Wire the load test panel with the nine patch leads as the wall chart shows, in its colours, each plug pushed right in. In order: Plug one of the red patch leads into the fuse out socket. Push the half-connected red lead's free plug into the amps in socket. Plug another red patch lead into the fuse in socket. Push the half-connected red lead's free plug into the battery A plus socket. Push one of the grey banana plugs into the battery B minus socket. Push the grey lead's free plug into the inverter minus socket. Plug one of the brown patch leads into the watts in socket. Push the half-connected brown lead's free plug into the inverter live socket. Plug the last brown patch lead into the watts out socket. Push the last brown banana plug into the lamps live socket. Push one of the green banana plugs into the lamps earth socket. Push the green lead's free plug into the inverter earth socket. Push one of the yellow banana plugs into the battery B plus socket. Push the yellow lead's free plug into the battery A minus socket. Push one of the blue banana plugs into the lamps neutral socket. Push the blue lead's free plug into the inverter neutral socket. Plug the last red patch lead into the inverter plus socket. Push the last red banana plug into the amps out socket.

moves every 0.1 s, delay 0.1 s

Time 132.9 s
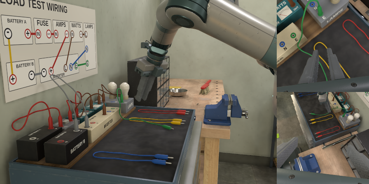C511 R586480590454576455430500572128e646500655 L504562521474593526573501569022e534479421

L533502463475500476500
L533504464475500477500
L532506465475500477500
L530510467476500477500
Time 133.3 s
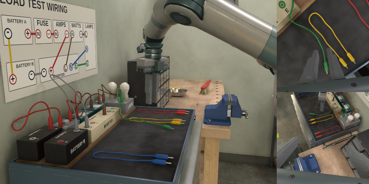C511 R586480590454576455430500572128e646500655 L515563509500600499573501569022e534477428

L528513468476500478500
L525516471479500480500
L521516475482500484500
L516514481487500488500
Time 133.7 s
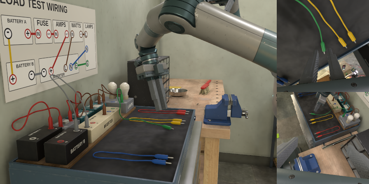C511 R586480590454576455430500572128e646500655 L524568499525593473573500569022e531482437

L512510486491500492500
L508506491
L504503495498500498500
L502501497
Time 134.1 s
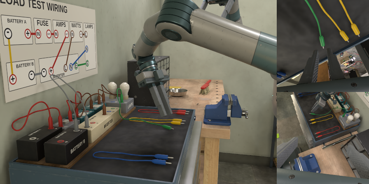C511 R586480590454576455430500572128e646500655 L528572495533587464573500568022e529487441

L501500498
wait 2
L501504499
L501509499500499500500
L501517499
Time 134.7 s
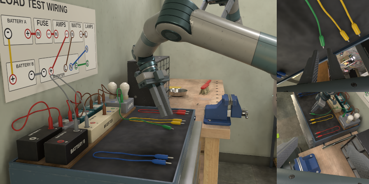C511 R586480590454576455430500572128e646500655 L528572495534587464573500568022e529487442

L501521499499498500500e496512507
L501522499e496512507
L501519499500499500500e497510506
L501514499
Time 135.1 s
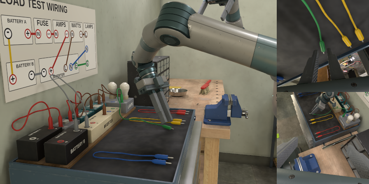C511 R586480590454576455430500572128e646500655 L528579495535586463572501570022e528491443

L501509499
L500504499
hold
hold
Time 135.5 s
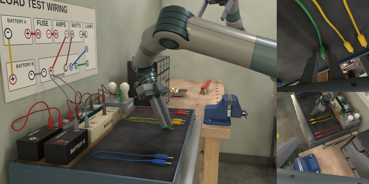C511 R586480590454576455430500572128e646500655 L528583495535586464571501570022e527493443

hold
L501499499500500500479
hold
hold
hold
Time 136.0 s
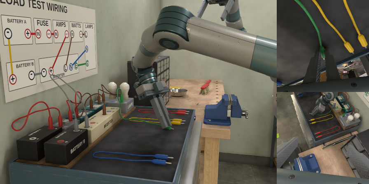C511 R586480590454576455430500572128e646500655 L528583495535586464571501570012e527493443

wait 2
L501495498
L500491499501500501500
L497485501503500503500
L493480503506500506500
L486476506510499510500
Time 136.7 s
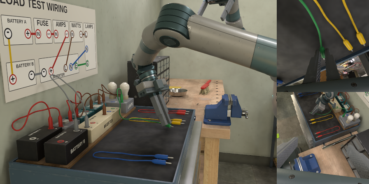C511 R586480590454576455430500572128e646500655 L527580496533588465572501570012e528491443

L480474508514499514500
L473475512519499518500
L468477514523499522500
L465479517525499524500
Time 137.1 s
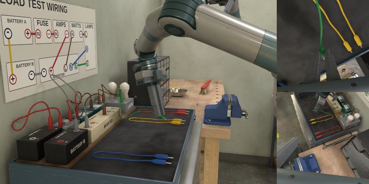C511 R586480590454576455430500572128e646500655 L520572499518597481571501571012e530484434

L464479518526499525500
L463478518526499526500e512489457
L462477518526499526500
L462478518526500527500
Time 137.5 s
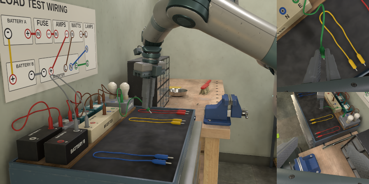C511 R586480590454576455430500572128e646500655 L507565505488599510569501572012e534479419

L462480517526500526500
L461483517526499527500
L461486517526499526500
L461491517525499525500
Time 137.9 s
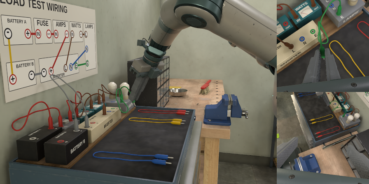C511 R586480590454576455430500572128e646500655 L493558511459583537569501573012e537479406

L462495517523500523500
L465500515519500519500e486550488
L469504513514500515500e486548496
L476507511509500510500e489536500
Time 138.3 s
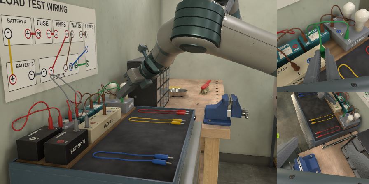C511 R586480590454576455430500572128e646500655 L480557517441559555568500573012e534493399

L483509508505499506500e491527503
L490508505503499503500
L495506503
hold
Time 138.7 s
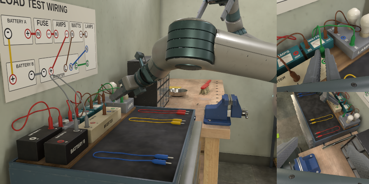C511 R586480590454576455430500572128e646500655 L475560520437551558568500573012e531503400

hold
hold
hold
hold
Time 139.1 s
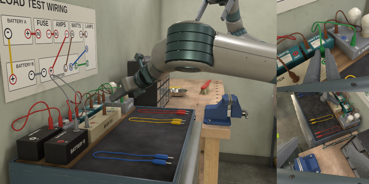C511 R586480590454576455430500572128e646500655 L474560521436550558568500574012e531504400

hold
hold
hold
hold
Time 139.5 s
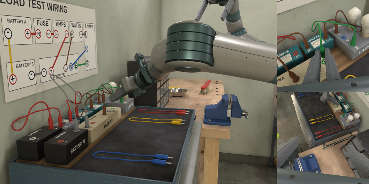C511 R586480590454576455430500572128e646500655 L474561521436551558568500574012e531504400

hold
L501501498
L501503498
L501506498
L501508499
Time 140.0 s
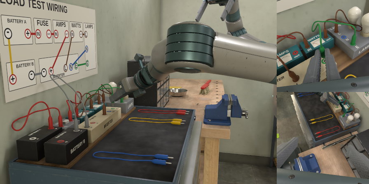C511 R586480590454576455430500572128e646500655 L474561521436551558568500574012e531505400

L500511499
L500513499
L501514499
L501514498e498509501
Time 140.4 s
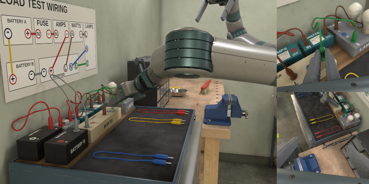C511 R586480590454576455430500572128e646500655 L474565521436550558568500574012e530508400

L501514498
L501514499
hold
L500508499
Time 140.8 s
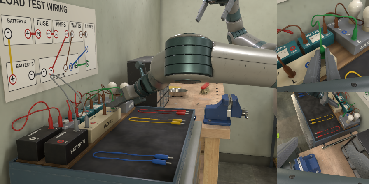C511 R587480590454576455430500572128e646500655 L474567521436549559568501574012e529511400

L501503499
L501498499
L501497499
hold
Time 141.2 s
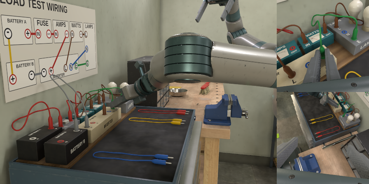C511 R586480590454576455430500572128e645500655 L474567521436550559568500574012e529511400

hold
hold
hold
L501497498500501500515
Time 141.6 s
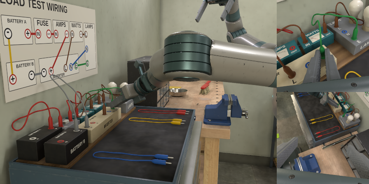C511 R586480590454576455430500572128e645500655 L474567521436551558568500574012e529510400

L501497498500501500510
L501498498500500500500
hold
hold
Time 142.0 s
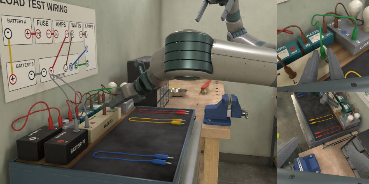C511 R587480590454576455430500572128e646500655 L474567520437551558568500573022e530509400

L503497497
L505494495
L510488491499500499500
L515485488498499498500e506481494
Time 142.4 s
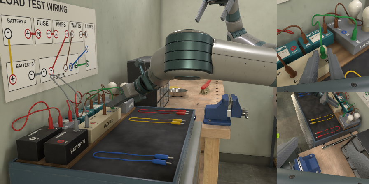C511 R586480590454576455430500572128e645500655 L475566520437551558568500573022e530509399

L522484486495498495500e508469497
L529486486492496491500e509459504
L533490487488495486500
L537496489484493481500
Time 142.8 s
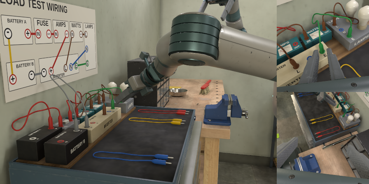C511 R586480590454576455430500572128e646500655 L482561515439558553566500575022e533500398

L540501490481492477500
L542504491480491475500
L544504492480491473500e505461543
L545504492480491472500
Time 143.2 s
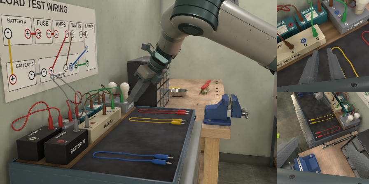C511 R586480590454576455430500572128e646500655 L495561512453581534558500581022e535484407

L545503493481491471500
L546502493482491471500
L546502494483491471500
L546503493484491471500
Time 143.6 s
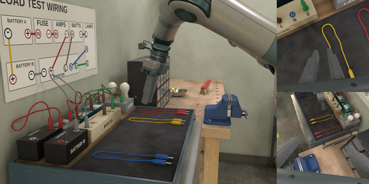C511 R586480590454576455430500572128e646500655 L510563510480597511549501587022e536476420

L545505494485491470500
L544508495486491470500
L541512495487491470500
L538515496488491472500
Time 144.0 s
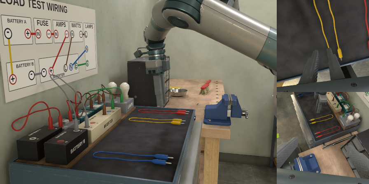C511 R586480590454576455430500572128e646500655 L525565509515599493540501592022e533479430

L533515496491493476500
L528514497493494481500e491524516
L521511497495496487500
L515509498497497491500
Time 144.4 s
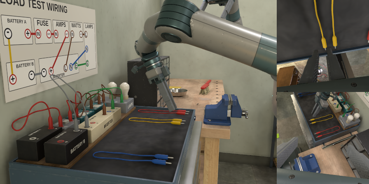C511 R586480590454576455430500572128e646500655 L536570508542590485532501595022e529488437

L509504499
L504502499
hold
hold
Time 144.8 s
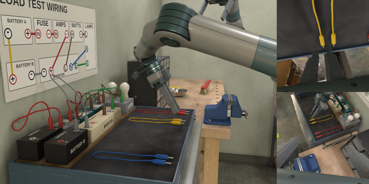C511 R586480590454576455430500572128e645500655 L539572508547587484530501595022e528491438

hold
L501504499
L501509499
L501517499500499500500
L500521499
L500522499500499499500
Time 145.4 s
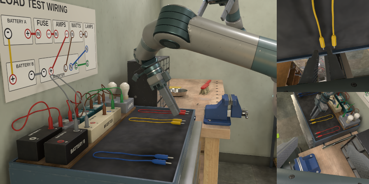C511 R586480590454576455430500572128e645500655 L539575508547587484530501595022e527493439

L500519499
L500514499
L501509499
hold
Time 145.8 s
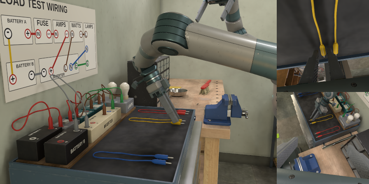C511 R586480590454576455430500572128e645500655 L538582508548586485530501596022e526497439

hold
hold
L500499499500500501479
hold
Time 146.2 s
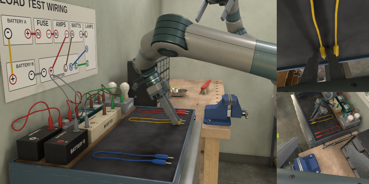C511 R586480590454576455430500572128e645500655 L538583508548586485530500596022e526498440

hold
hold
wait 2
L501496498
L500491497
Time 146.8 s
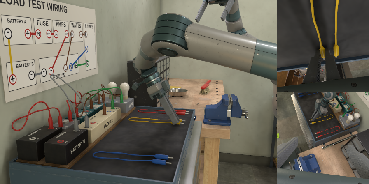C511 R586480590454576455430500572128e645500655 L538583508547587485530501596012e526498440

L496485493501500502500
L491481487502500505500
L483478477504501511500
L475477467505501516500
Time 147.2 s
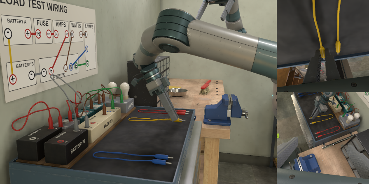C511 R586480590454576455430500572128e645500655 L536578506545588486529501596012e526495437

L466478455507502521500e516469446
L459481447508502524500e521471436
L455483442509502527500
L453483441509502528500
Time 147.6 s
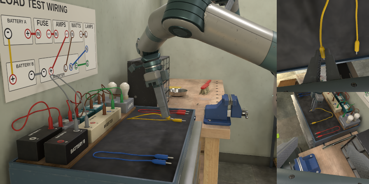C511 R586480590454576455430500572128e646500655 L524571491521597493531500595012e532485419

L452483440509502529500
L451482440509502529500
L451482440510502529500e537510422
L451481441510502528500e539518424
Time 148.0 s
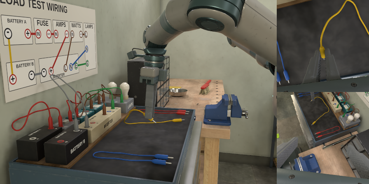C511 R586480590454576455430500572128e646500655 L508566471488599504533501594012e542482393

L450480442511502528500e541526428
L449480444510502529500e541535432
L446481447511502529500e540540440
L443481450511502529500
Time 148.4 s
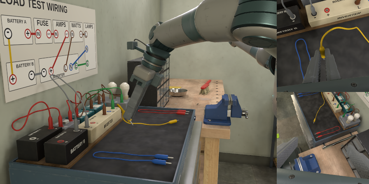C511 R586480590454576455430500572128e646500655 L490559451456588517536500593012e556490367

L439483454511501528500
L437485456511501527500
L438490460510501525500
L441494462508501521500e512525486
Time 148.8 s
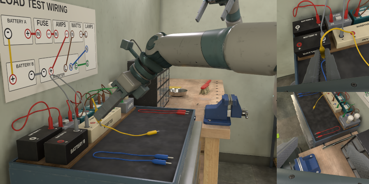C511 R586480590454576455430500572128e646500655 L469554436432567528538500593012e568504351

L449500469506501516500e503515495
L458505476505501511500e497511500
L470508485503500507500e494511502
L481510492e493510503
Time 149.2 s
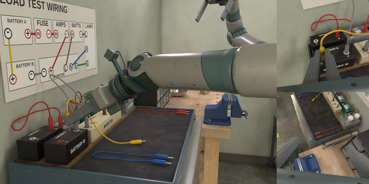C511 R586480590454577455430500572128e645500655 L452555425421552533539500592012e571511348

L490507497
L495505500
hold
L500501501
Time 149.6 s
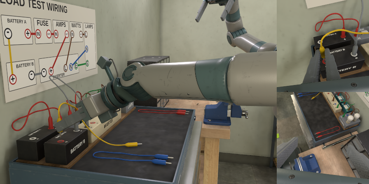C511 R586480590454577455430500572128e645500655 L448557424420550533539500592012e569514349

hold
hold
hold
hold
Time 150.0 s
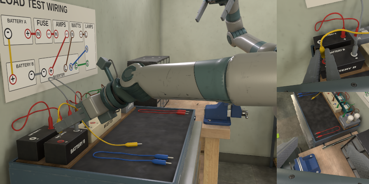C511 R586480590454577455430500572128e645500655 L448558424420550533539500592012e569514349

L501498501
hold
hold
hold
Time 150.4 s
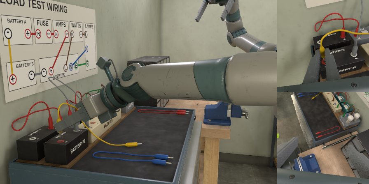C511 R586480590454577455430500572128e645500655 L448558424420550533539500592012e568514349

L502500500
L502503501
L501506501
L501509501
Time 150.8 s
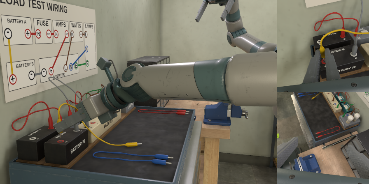C511 R586480590454577455430500572128e645500655 L448558424420550533539500592012e568514349

L501511500
L501513500
L501513500
L502514500
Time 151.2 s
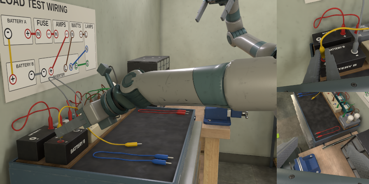C511 R586480590454577455430500572128e645500655 L448562424420550533538501592012e568515349

L502514500
L501513500
L501512500
hold
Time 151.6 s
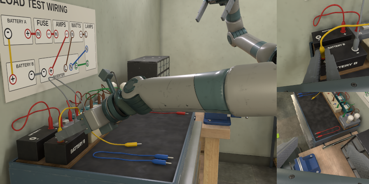C511 R587480590454576455430500572128e645500655 L448564424419548533538501592012e568517349

L501503501
L501498501
L501497501
L502496501
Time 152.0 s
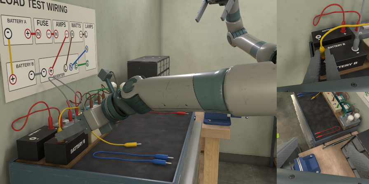C511 R586480590454577455430500572128e645500655 L448564424420550533538501592012e568517349

hold
hold
hold
hold
hold
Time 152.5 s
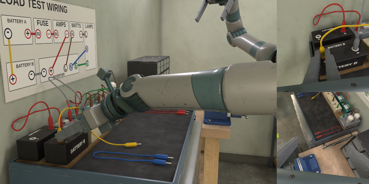C511 R586480590454577455430500572128e645500655 L448564424420551533538500592012e568517349

L502497501500501500514
L502497501500501500510
L502499499500500500500
L501500499
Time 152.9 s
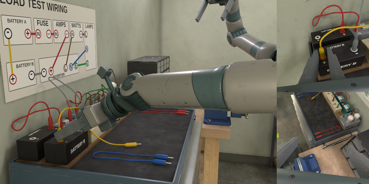C511 R587480590454576455430500572128e645500655 L448563425421551534539500592022e568516349

L502499498
L504496498
L509491497
L515486497499499498500
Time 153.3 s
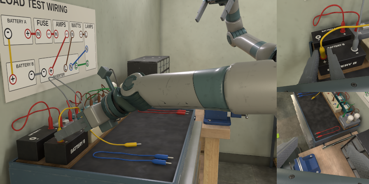C511 R586480590454577455430500572128e645500655 L449563424420550533539500592022e568517349

L520484497498498495500e508489496
L525484500496496491500e503485500
L528488505494494485500
L529493512492492479500
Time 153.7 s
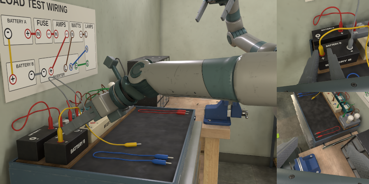C511 R586480590454577455430500572128e645500655 L455558423423556530536500593022e571514347

L530499517491491474500
L530503521491490471500
L531504522491489469500e463459543
L532504523492488468500e462459549
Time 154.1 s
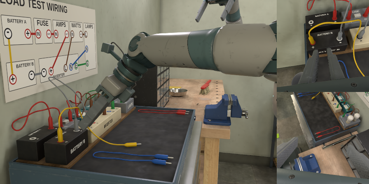C511 R586480590454577455430500572128e646500655 L465558429440579516526500597022e564505354

L533502524493488467500
L534502525494488467500
L533503525495489467500
L532505525496489467500
